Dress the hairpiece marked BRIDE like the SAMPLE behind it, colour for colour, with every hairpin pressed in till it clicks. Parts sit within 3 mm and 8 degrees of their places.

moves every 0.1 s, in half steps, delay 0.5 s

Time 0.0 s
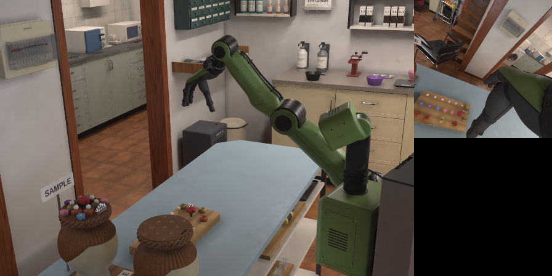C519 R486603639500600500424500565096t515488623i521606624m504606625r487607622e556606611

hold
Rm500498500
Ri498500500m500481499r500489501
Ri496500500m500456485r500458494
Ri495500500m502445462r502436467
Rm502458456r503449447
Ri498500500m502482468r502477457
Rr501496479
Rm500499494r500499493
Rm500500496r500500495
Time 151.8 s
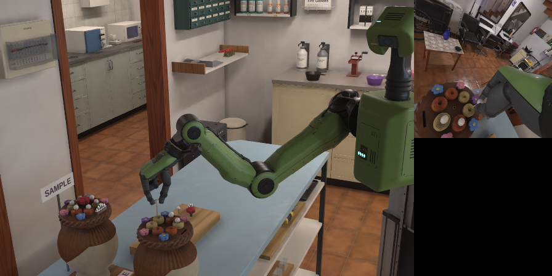C519 R459648557497600501404497471003t517533625i516557626m507545563r489543555e534648586

hold
hold
hold
R500510500
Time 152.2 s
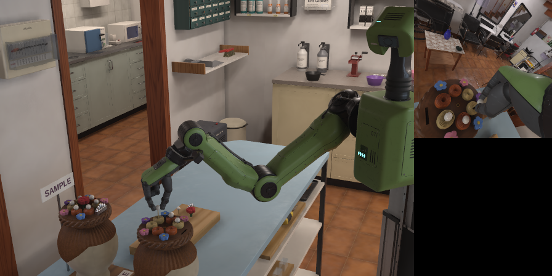C519 R459652556496600501404497471003t516533625i517557626m507545563r489543555e535651587

R500514500
R500512500
hold
hold
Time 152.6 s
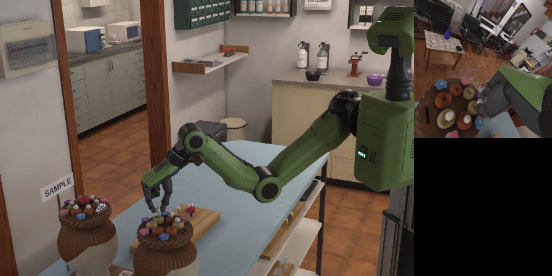C519 R459653556496600501404497471003t516533625i517557626m507545563r489543555e535651587

R500506500t500506498i501494498
R500500500t500501500i500499500
R500488500t500498500i500501500
R504474500t500497500i500502500
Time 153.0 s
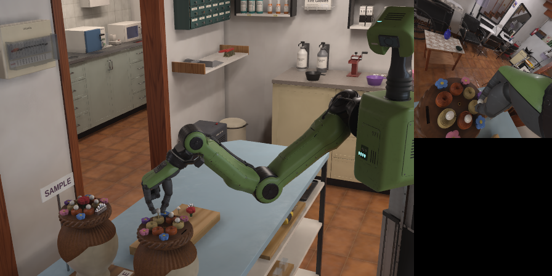C519 R459654556496600501404496471003t516533625i517557626m507545563r489543555e536652587

R519472504t500496500i500503500
R529480506i499504500
R521492503t499499500i499504500m500499505r500498505
Rm500498507r500499505
R500502500t499501500m500499504r500500506
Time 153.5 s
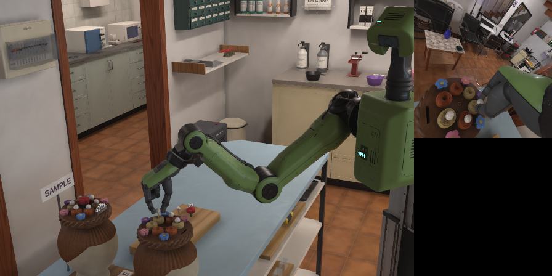C519 R459653557497600501404497471005t516531625i516558626m507545563r489543555e535650587

Rm500498504r501499506
Rm500499504
R502504501r500499503
R500510500
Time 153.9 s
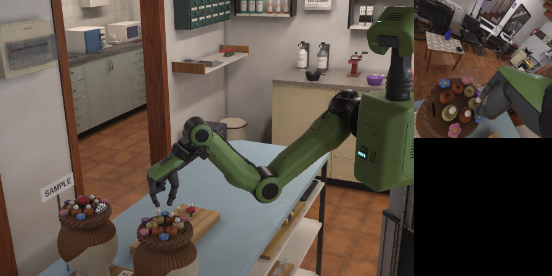C519 R463649557496600501405497470010t516529625i516563626m507545565r489541558e536651587

R498516499m499500502r500500501
R501524498m499501502
R500538500i499501500
R500548500m500501501
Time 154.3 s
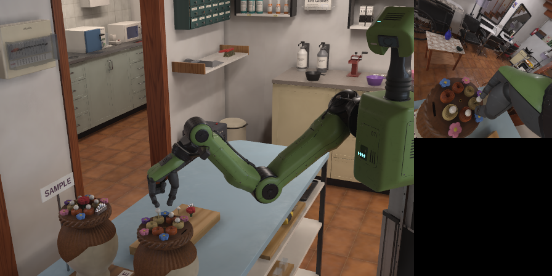C519 R463649557496600501405497470008t515529625i516563626m507542571r490540565e536652587

R499538502
hold
Rt501502499
Ri500501500
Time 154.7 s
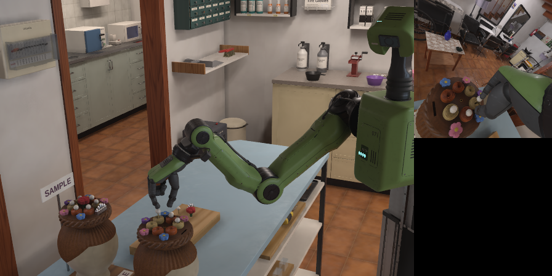C519 R463652557495600501405496470008t515529625i516563626m506543573r490540566e537654587

R500520500t502499499i500505500
R499502502t502493500i499511500
R495482509500504496500t502491500i499512500
R482464538497520498500t500494500i499510500
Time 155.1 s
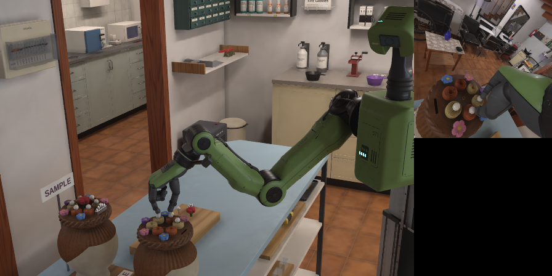C519 R463654557494600501405495470010t514529625i515563625m506543574r490540566e538655588

R473458572491538499500i500501500
R466480601488550500500t499500500i500497500
R460510614489554498500
R461538616491554495500
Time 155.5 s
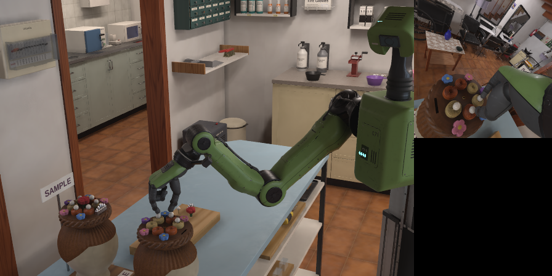C519 R463654558495600501405496470013t515527624i515566625m506544574r490540566e538655588

R465552614494552494500i500499500
R471562611496548495500
R479568609498544496500
R485572607499540497500
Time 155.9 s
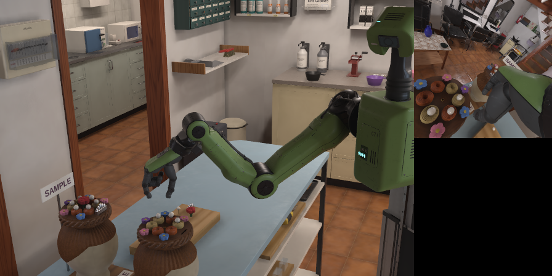C519 R457649574496600496400496500022t515521624i515573625m506543574r490540566e533651600

R489574608499538497500
R495574606502536497500
R502574606502534497500
R510574604504532498500
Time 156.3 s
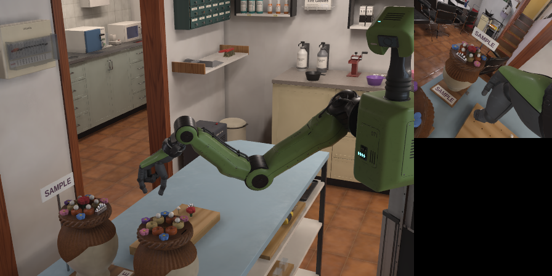C519 R450660597498600492407501536022t515521624i515573625m506543574r490540566e534652614

R515574604505530499500
R520570603505528499500
R525568603505526499500
R528566598507524497500
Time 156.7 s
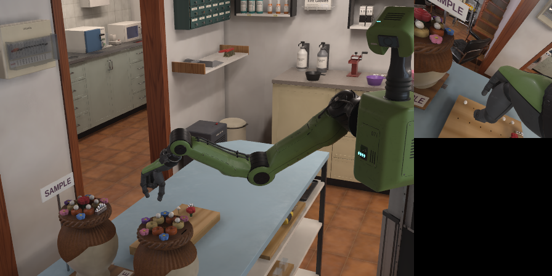C519 R448676620498600492420504560022t515521624i515573625m506543574r490540566e537654626

R529560587507520497500
R526544566505516499500
R520528545504510500500
R511514521
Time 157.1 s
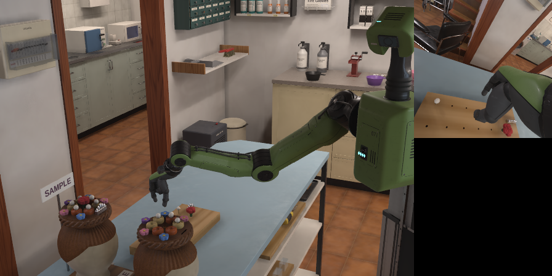C519 R451690639499600495434503575022t515521624i515573625m506543574r490540566e541655633

hold
hold
R500500500
hold
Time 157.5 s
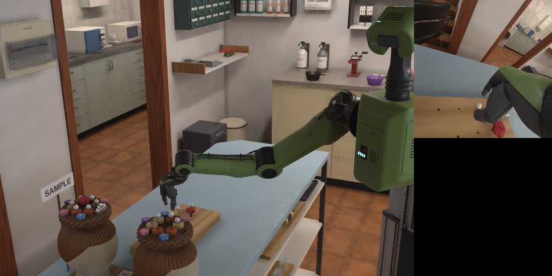C519 R457703659500600499447501585022t515521624i515573625m506543574r490540566e546655641

Rt500504500i500497500
R499510502500498500500t500505500i500496500
R498524503500496500500i500496500
R498532503500494500500t500504500i500496500
R499532502500492500500t500504500i500496500
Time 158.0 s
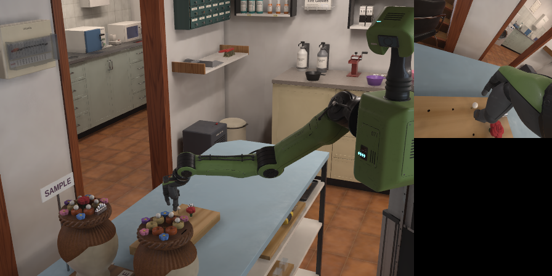C519 R458705661500600500447500585022t515521624i515573625m506543574r490540566e546656641

R500526500500494500500t500504500i500496500
R501516498500496500500t500504500i500495500
R500506500t500504500i500495500
R500502500t500504500i500495500
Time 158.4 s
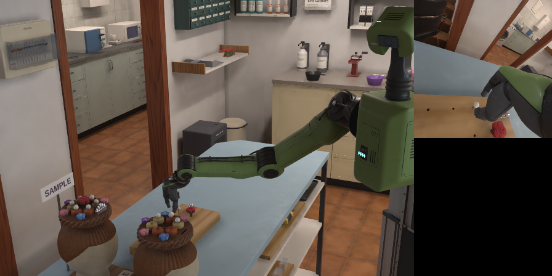C519 R457709661500600500445500584015t515526624i515569625m506543574r490540566e546656641

Rt500504500i501495500
Rt500504500i501495500
Rt500499500i501495500
Rt500503499i500497499
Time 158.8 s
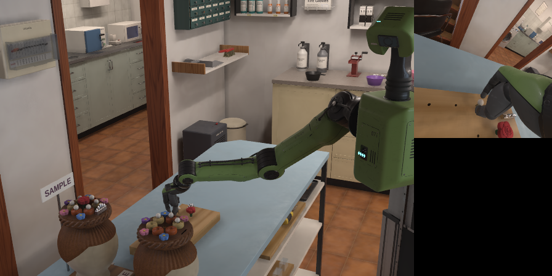C519 R457713661500600500442500582007t515531624i515563625m506543574r490540566e546657640

R500496500t501507497i501494497m500500498r500500498
R500482500500504500500t501513496i501491496m500500497r500500497
R501464498500508500500m500500497
R500444496500512500500m500500497r500500497
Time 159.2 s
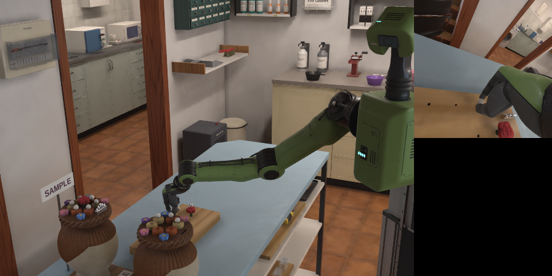C519 R457713661500600500442500582003t515534625i516560626m506543574r490540566e546657640

R497428489498512499500m500500497r500500497
R489412463496506500500m500500497
R483404434494498499500m500500497r500500497
R481406412493488500500
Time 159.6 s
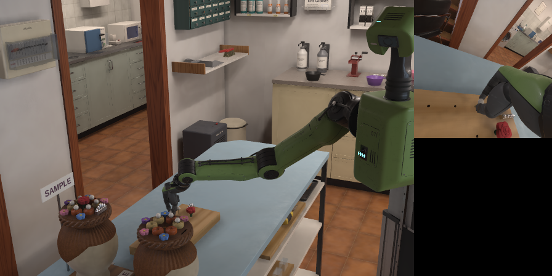C519 R457709661500600500445500583001t515535624i516558625m506544571r490540563e546656641

R480412400493480500500m500500497r500501497
R481420391491472499500
R480424388493468500500
R484426386492466502500t502510497m500500497r500501499
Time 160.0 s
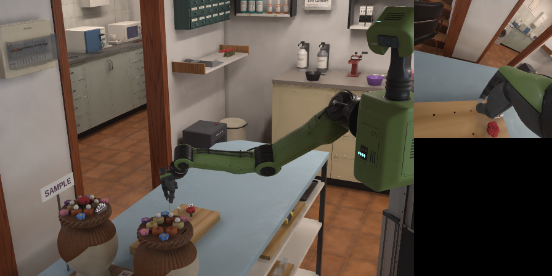C519 R455691654500600497449502586001t515535624i516558625m506544568r490540560e542653639

R487428385493464503500
R489428382495460504500
R492430381497456505500m500501499r500501499
R497432380499454506500
